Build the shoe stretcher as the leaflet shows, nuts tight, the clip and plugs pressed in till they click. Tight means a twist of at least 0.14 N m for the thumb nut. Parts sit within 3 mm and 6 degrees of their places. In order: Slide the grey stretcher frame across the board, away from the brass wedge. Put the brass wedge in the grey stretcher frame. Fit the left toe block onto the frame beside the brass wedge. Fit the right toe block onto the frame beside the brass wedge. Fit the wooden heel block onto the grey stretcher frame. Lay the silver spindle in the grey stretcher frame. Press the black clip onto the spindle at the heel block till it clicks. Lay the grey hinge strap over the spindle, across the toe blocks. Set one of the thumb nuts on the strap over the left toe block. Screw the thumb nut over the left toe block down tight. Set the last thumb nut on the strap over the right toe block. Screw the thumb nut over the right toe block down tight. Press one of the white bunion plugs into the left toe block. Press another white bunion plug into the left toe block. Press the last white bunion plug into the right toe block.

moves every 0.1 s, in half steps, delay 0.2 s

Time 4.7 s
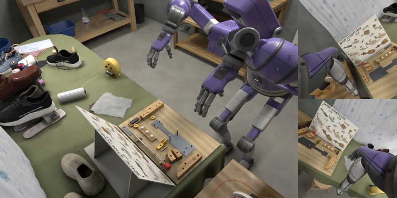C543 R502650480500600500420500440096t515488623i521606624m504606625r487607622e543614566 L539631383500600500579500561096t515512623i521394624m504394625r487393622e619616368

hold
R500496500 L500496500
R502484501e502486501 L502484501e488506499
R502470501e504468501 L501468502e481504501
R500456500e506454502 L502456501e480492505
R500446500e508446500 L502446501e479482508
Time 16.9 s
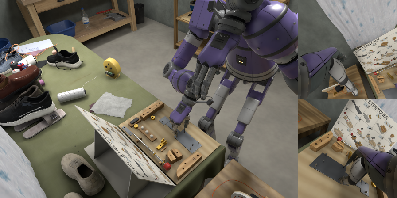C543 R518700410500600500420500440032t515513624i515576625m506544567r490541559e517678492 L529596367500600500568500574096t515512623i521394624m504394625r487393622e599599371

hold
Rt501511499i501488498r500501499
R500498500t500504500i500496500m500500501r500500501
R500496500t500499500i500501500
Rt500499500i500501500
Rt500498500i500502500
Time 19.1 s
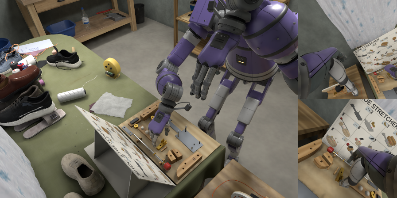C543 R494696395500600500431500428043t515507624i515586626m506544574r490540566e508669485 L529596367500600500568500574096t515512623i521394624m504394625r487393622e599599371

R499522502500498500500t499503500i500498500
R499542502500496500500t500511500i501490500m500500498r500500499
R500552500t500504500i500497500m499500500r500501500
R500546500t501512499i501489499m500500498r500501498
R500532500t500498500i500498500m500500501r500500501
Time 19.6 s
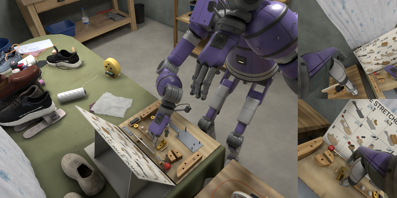C543 R494701395500600500432500427034t515513624i515581626m506544573r490540565e509670487 L529596367500600500568500574096t515512623i521394624m504394625r487393622e599599371

R500514500i500495500
R500506500t500508499i500492499m500500501r500500501
Rt501520497i501483497m500500497r500500497
Rt502529494i503476494
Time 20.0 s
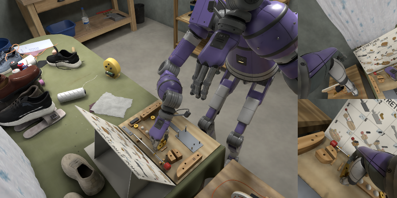C543 R494707395500600500432500427034t515512624i515578626m506543574r490540566e511672487 L529596367500600500568500574096t515512623i521394624m504394625r487393622e599599371

Rt502527495m500500497r500500497
Rt502528494i503474494m500500497r500500497
Rm500500497
Rm500500497r500500497
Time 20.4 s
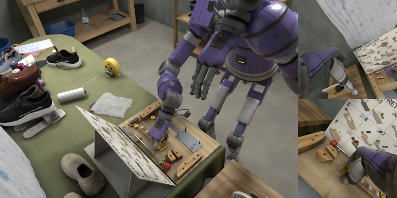C543 R494707395500600500432500427030t515515624i516577625m506544570r490540563e511672487 L529596367500600500568500574096t515512623i521394624m504394625r487393622e599599371

hold
R500498500m500500497r500501497
R500486500
R502468499500498500500
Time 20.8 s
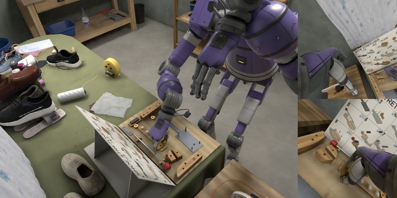C543 R494707395500600500432500427030t515515624i515577625m506544567r490541559e511672487 L529596367500600500568500574096t515512623i521394624m504394625r487393622e599599371

R513442500500490500500m500501498r500501498
R527428502500478500500e476478497
R544444500500454500500e472478509
R558470500500430500500
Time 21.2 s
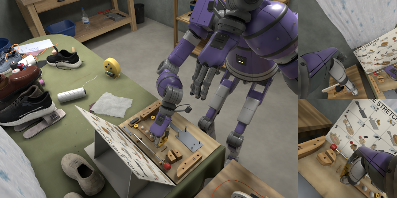C543 R496698395500600500435500424030t515515624i515577625m506544564r490542557e509670487 L529596367500600500568500574096t515512623i521394624m504394625r487393622e599599371

R568490501500418500500
R575498501500414500500
R577500500501414498500
R577502500501412498500
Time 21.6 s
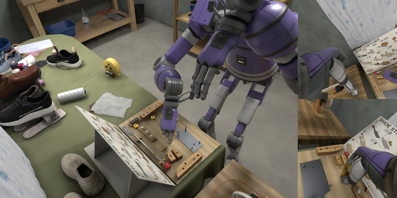C543 R508693395499600500478500403031t515515624i515577625m506545563r490542556e504666489 L529596368500600500568500574096t515512623i521394624m504394625r487393622e599599371

R569504499501416498500
R565508500501418498500
R552514499499438498500
R540524499499460498500
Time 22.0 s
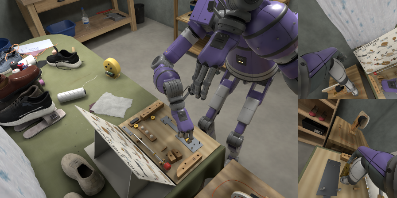C543 R523693395499600501538501407031t515515624i515577625m506545563r490542556e502663488 L529596367500600500568500574096t515512623i521394624m504394625r487393622e599599371

R523538500500482500500
R510542501
R502528501
hold
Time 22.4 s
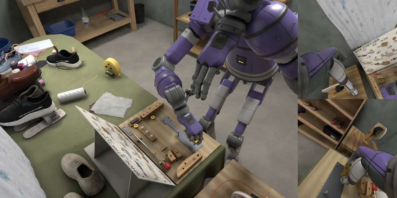C543 R530699395499600500560500420031t515515624i515577625m506545563r490542556e503663484 L529596367500600500568500574096t515512623i521394624m504394625r487393622e599599371

R500500500
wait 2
R502502499
R504504499501502498500
R504510499
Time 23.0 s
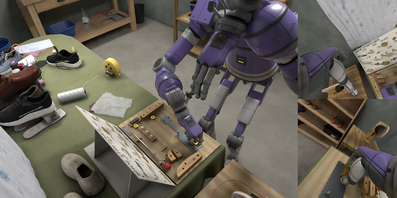C543 R530702395500600500560500420031t515515624i515577625m506545563r490542556e505665485 L529596367500600500568500574096t515512623i521394624m504394625r487393622e599599371

R502516501t500527494r500501500
R500520500
R500518500
R500510500
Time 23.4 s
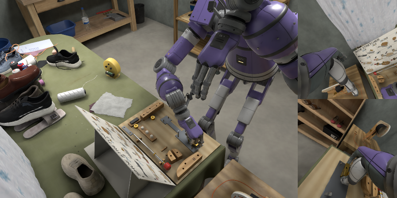C543 R531704395500600500559500419031t514515624i515577625m506545563r490543556e505666485 L529596367500600500568500574096t515512623i521394624m504394625r487393622e599599371

hold
Rt503527494
hold
hold
R502502501500502500500
R502500501500506500500
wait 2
